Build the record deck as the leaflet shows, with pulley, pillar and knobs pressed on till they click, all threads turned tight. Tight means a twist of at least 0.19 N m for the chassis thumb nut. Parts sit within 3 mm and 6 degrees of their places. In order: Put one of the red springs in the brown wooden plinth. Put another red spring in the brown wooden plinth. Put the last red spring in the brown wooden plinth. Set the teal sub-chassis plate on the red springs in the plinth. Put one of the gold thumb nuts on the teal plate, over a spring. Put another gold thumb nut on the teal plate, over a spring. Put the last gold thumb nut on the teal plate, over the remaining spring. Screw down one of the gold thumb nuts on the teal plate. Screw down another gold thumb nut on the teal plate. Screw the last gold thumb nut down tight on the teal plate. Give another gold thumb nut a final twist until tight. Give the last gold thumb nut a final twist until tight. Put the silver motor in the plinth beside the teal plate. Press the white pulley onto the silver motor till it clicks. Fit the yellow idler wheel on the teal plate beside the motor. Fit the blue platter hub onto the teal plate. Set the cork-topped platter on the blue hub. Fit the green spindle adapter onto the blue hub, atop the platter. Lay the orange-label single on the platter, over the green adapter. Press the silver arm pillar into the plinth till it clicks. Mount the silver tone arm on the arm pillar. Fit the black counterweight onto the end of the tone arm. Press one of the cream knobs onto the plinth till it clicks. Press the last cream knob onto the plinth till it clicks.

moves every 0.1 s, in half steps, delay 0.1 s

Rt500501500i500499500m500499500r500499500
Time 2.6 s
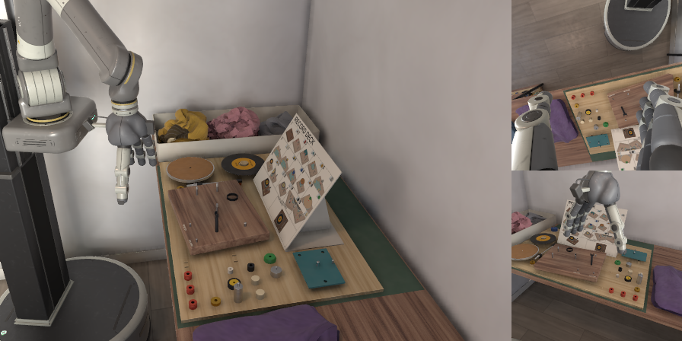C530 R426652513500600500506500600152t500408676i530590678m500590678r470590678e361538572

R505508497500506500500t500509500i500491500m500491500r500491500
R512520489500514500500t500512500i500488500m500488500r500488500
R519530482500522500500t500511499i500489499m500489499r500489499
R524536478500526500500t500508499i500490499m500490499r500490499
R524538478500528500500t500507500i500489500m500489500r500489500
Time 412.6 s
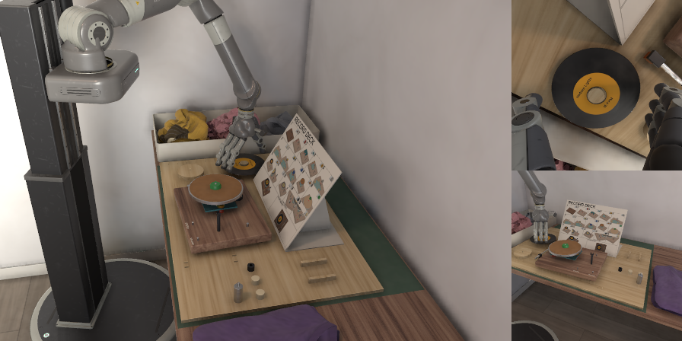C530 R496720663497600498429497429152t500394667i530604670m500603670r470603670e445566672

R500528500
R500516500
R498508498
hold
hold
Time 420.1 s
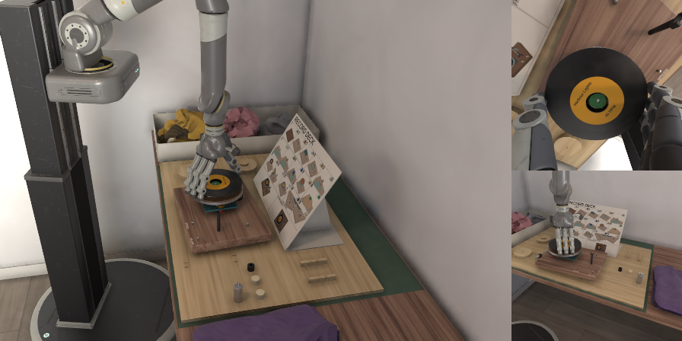C530 R473702589502600496431498428152t500402673i530593677m500596675r470592676e463534591

R500510500498500500500t500505503r500499501e507512492
R500510500e507510492
R500512500e505512495
R502508500e503510495
R500498500
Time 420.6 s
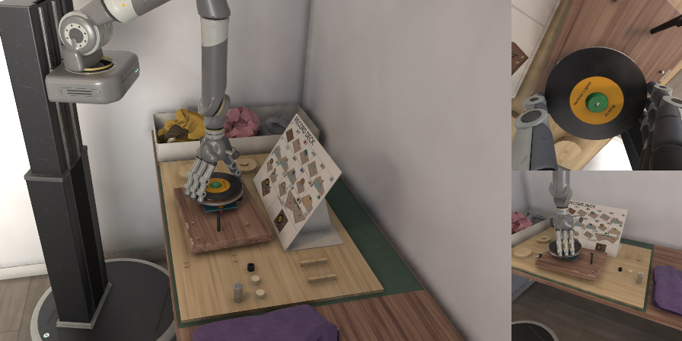C530 R473705589502600495431498428152t500401673i530593676m500596675r470593676e464537589

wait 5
Rt500504502m500494503
Rt500502501i500499500m500498501r500499500
Rt500499500i500501500m500501500r500501500
Rt500498499i500502499m500502499r500502499
Rt500497498i500504498m500503498r500504498
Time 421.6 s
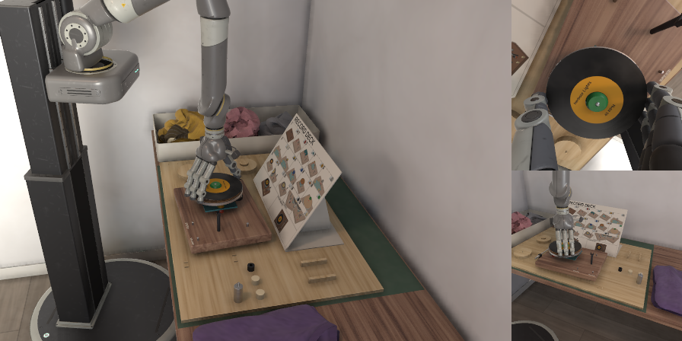C530 R473704589502600495431498428152t500400673i530593676m500597675r470594676e464537589

Rt500496497i500505497m500504497r500505497
Rt500492494i500510494m500509494r500509494
Rt500493495i500508495m500507495
Rt500496496m500503497
hold
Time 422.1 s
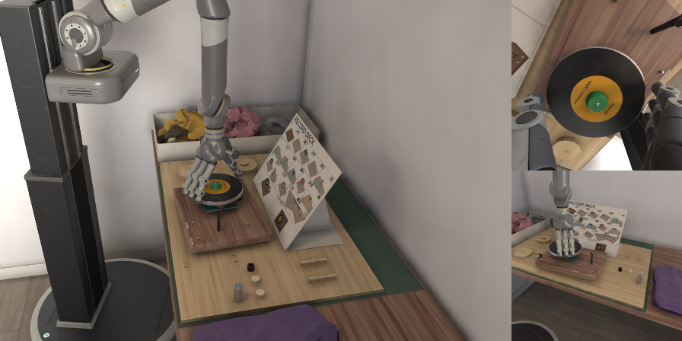C530 R473704589502600495431498428152t500394668i530603671m500605669r470603671e464537589

Rt500500499i500501499r500501499
hold
hold
hold
hold
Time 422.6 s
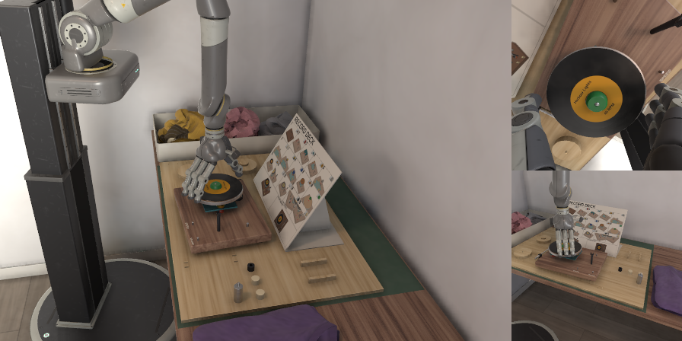C530 R473704589502600495431498428152t500393667i530604669m500604669r470604669e464537589

hold
R500498500
R500482500
R500462498
R501454494500502500500
R502458483
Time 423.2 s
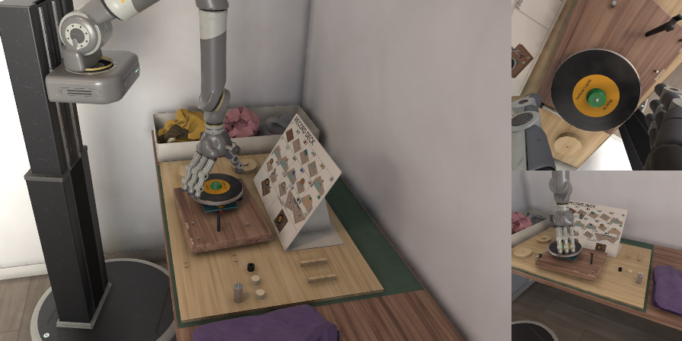C530 R473699589502600495430498428152t500393667i530604669m500604669r470604669e462533593

R511472455500506502500
R516488423500510502500
R519502408500514502500
R518510406500514502500
R515512419500512502500
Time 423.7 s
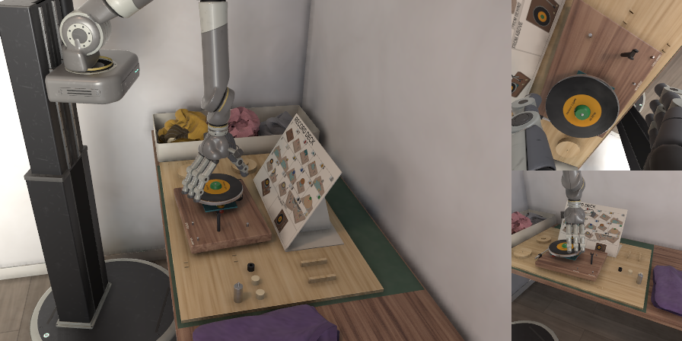C530 R477695569500600496424497435152t500393667i530604669m500604669r470604669e462532598

R513512436500508500500
R509508457500506500500
R505504474
R502502489
hold
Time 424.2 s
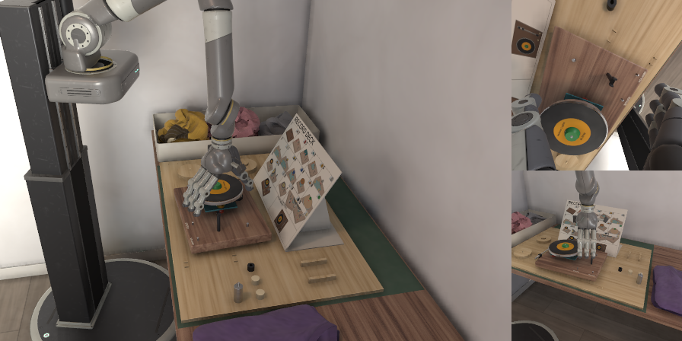C530 R479697558499600497421497439152t500393667i530604669m500604669r470604669e464536593

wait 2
Rt500502502i500503499m500499502r500503499
Rt500506504i500510495m500495504r500507497
Rt500511507i500515492m500490507r500512494
Rt500512508i500516489m500488507r500515490
Ri500511492m500491505r500510493
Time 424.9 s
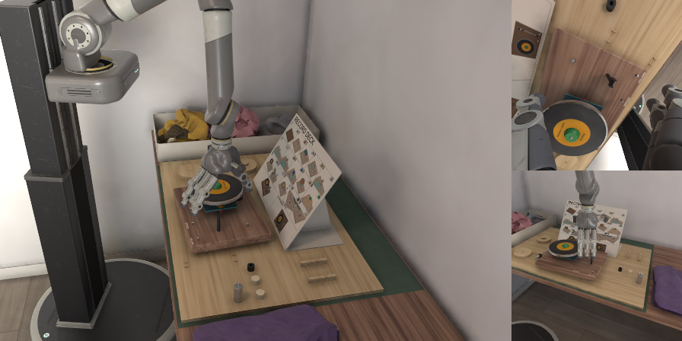C530 R479697558499600496421497439152t500401672i530619662m500596675r470616663e464536593

Rr500507495
Rr500504497
Rt500502501r500503498
R502498498t500504500m500495500
R502488489500502500500t500512500m500487501
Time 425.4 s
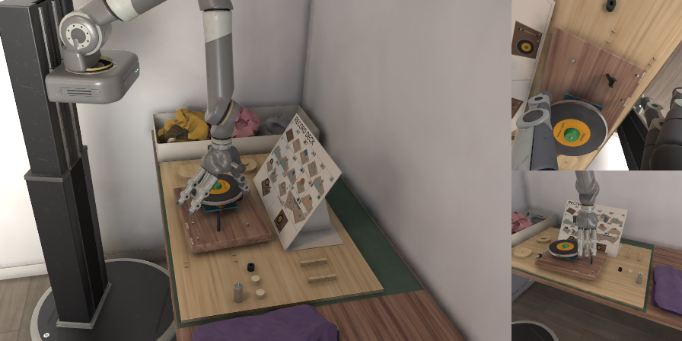C530 R480697558499600496421497439152t500408676i530625657m500590678r470625657e464536593

R504474479500504500500m500487501
R508474463500506500500t500510499m500488500
R511484446500508500500t500508499m500489499
R513496436500508502500t500508500m500490500
R512502434500508502500t500507500m500489500
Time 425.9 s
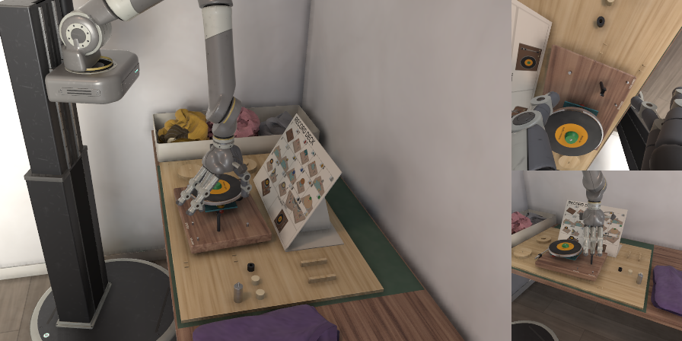C530 R482692549499600496417497444126t500422676i530625657m500571678r470625657e463534593

R513504438500510500500t500507500m500488500
R513506438500510500500t500507500m500489500
R513508438500508500500t500508500m500489500
R513510436500508500500t500508500m500488500
R513512438500508500500t500509500m500488500
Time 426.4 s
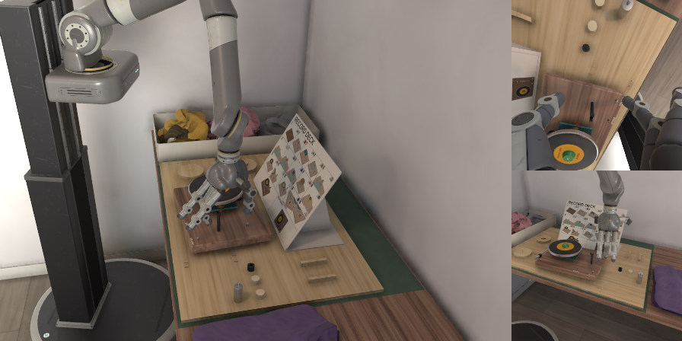C530 R485694529498600497413497451097t500433676i530625657m500553678r470625657e467544584

R511512438498510500500t500509500m500488500
R511512438498510500500t500510500m500488500
R513514440500508500500t500510500m500488500
R513514438500508500500t500510500m500488500
R511514438500508500500t500509500m500488500
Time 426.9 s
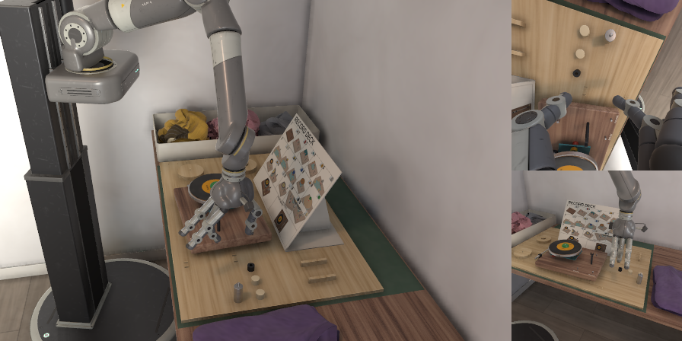C530 R489698512496600497409496459066t500446676i530625657m500536678r470625657e469554576

R513516440500508498500t500511500m500494500
R511516440500508498500t500512500m500495500
R511516438500510500500t500512500m500497500
R513516440500510500500t500512500
R512516444500508500500t500513500
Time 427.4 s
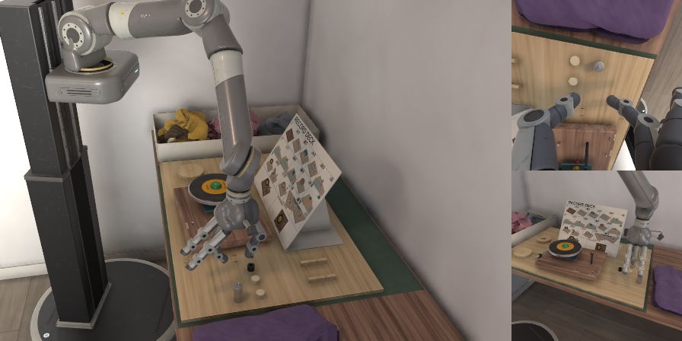C530 R492702497496600498406496466044t500460676i530625657m500527678r470625657e469564567

R509514449500506498500t500503499i500499501m500496499
R506512462500504498500t500503500i500500499m500500499
R505508476498504500500t500503499i500499500m500498499
R504502489t500506499i500497503m500495499r500498502
R502500498t500501500i500501499m500501501r500500499
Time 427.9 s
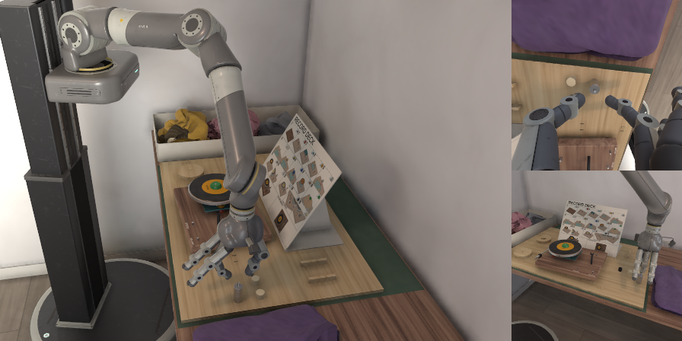C530 R494705487495600499404495471033t500468676i530623657m500525677r470625657e468574559

R500498498500500498500t500503499i500499501m500497499r500499501
Rt500501500i500501499m500504501r500502498
R500500500i500503497r500504496
Ri500503497r500503497
Ri500505496r500503497
hold
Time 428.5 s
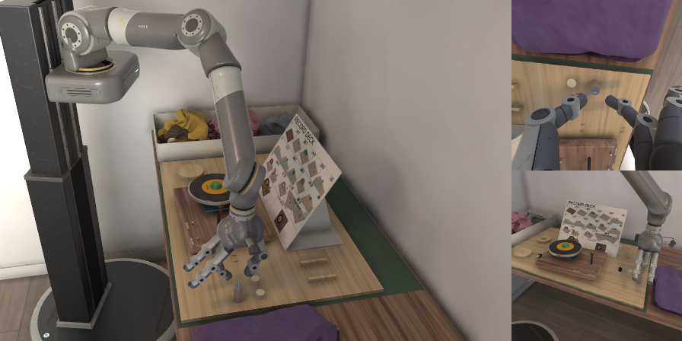C530 R494705486496600498404496471032t500471675i530620661m500526678r470622659e468574559

R500502500i500505496
R502518500i500503497
R504538501
R504552501
R502556500
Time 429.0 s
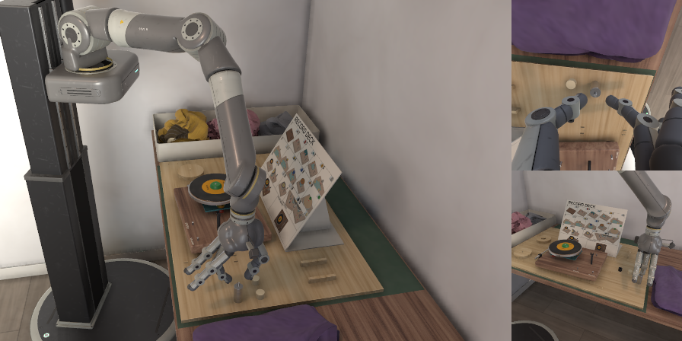C530 R495711486496600499404496471032t500471675i530624657m500526678r470622659e467580558

R500544500
R500528500
R500512500
hold
hold
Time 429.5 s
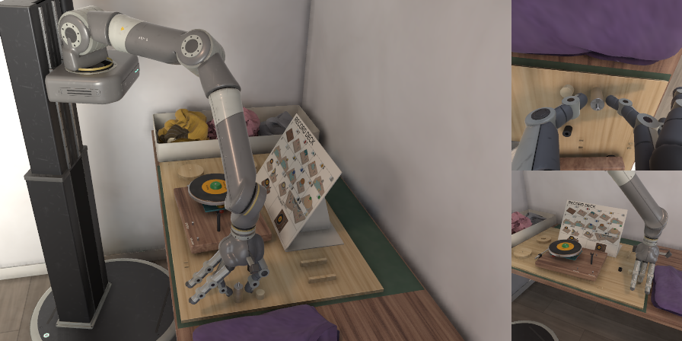C530 R495719486496600498404496471032t500471675i530625657m500526678r470622659e467586556

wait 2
Rt500504500m500495500r500502498
hold
Rt500504500m500495500
Rt500504500m500495500r500503497
Rt500504501m500495500
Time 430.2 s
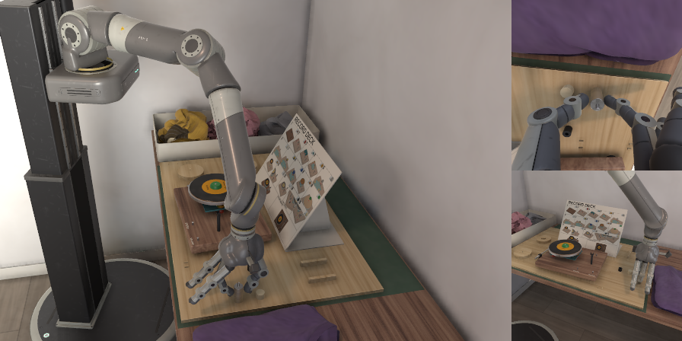C530 R495719486496600498404496471024t500474675i530625657m500522678r470621660e467586556

Rt500504501m500498500
Rt500502499i500499501m500494498r500503497
Rt500506497i500493506m500487495r500500499
Rt500510495m500481492r500496503
Ri500492506r500494505
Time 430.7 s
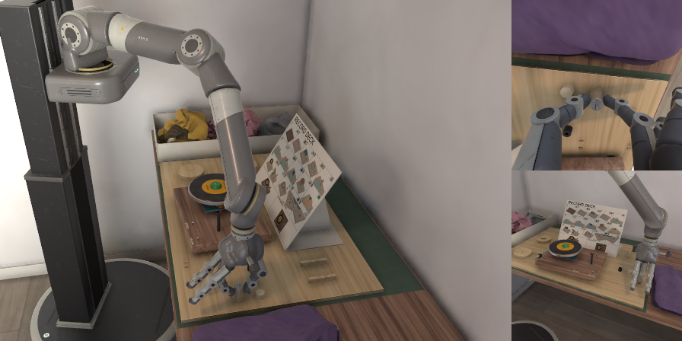C530 R495719486496600498404496471020t500477676i530623658m500520678r470619662e467586556

Rt500511496i500492506r500494504
Ri500492506r500496503
Ri500492505r500497502
Ri500492505r500495503
Ri500492505r500497502
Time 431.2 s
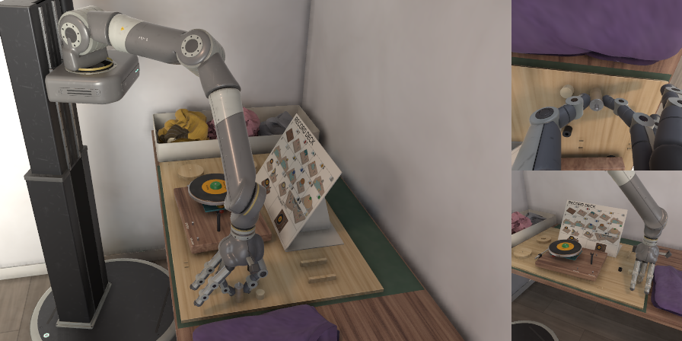C530 R495719486496600498404496471018t500477675i530609668m500519678r470610669e467586556

Ri500492505r500497502
R500492500i500492505r500497502
R500474500i500493504r500498501
R500462508500496500500
R502462526500490500500
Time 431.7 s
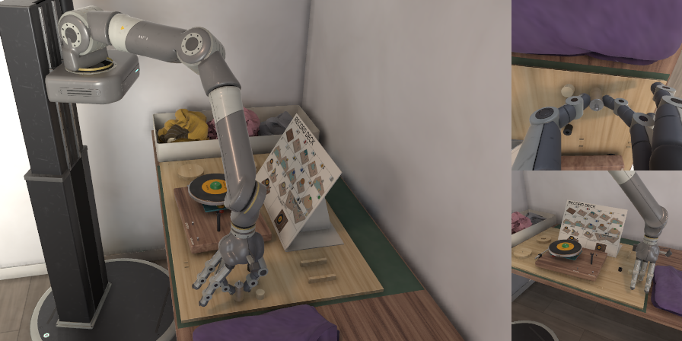C530 R495716486496600498404496471018t500477675i530598675m500519678r470605672e467581557

R503466553500484500500r500498501
R507466578500474502500
R509470598500466502500
R509472608500462500500i500499500r500497501
R508476613500462500500
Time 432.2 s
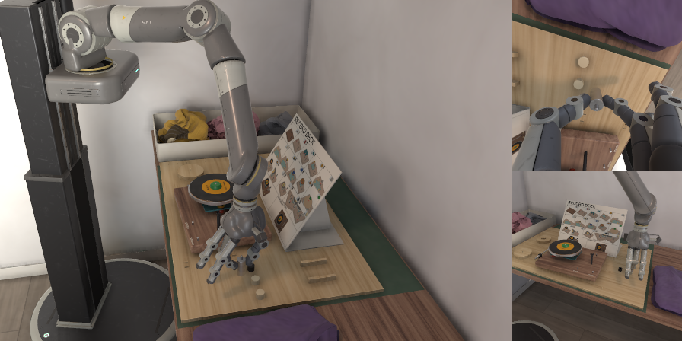C530 R496707503497600497412496453018t500477675i530597676m500519678r470603673e470568568

R509480615500462502500i500499500r500497501
R509484615500462502500i500498500r500496502
R508488611500462502500r500495502
R507492605500464502500
R506496593500468502500
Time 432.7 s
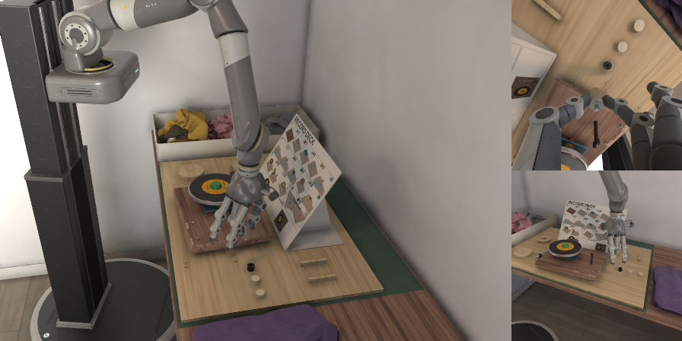C530 R499702537498600495438495422018t500477675i530594676m500519678r470597675e471550588

R506500576502474500500
R507506560502480500500
R503510542500486500500
R502512526500492502500
R500508510502496502500
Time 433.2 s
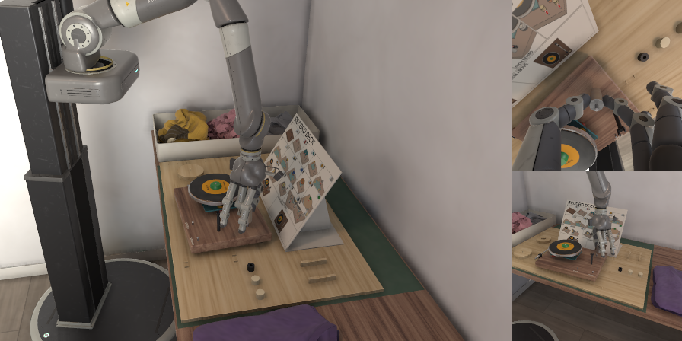C530 R500703553499600495454495411018t500477675i530594676m500519678r470595676e470548595

R500504502502498500500
hold
hold
R500500502
hold
